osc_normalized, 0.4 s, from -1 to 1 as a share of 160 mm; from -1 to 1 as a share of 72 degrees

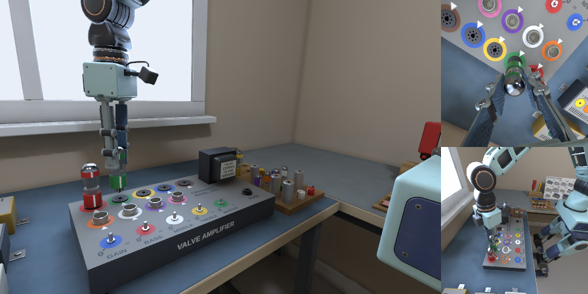R 541 272 152, -1 1 -100, -77 63 1, 30. Base. Camera 51 382 297, 76 -60 -24, -61 -79 5

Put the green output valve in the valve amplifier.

[-0.007, -0.007, -0.088, -0.003, -0.002, 0.054, 0.73, 0.000, 0.000, 0.000]
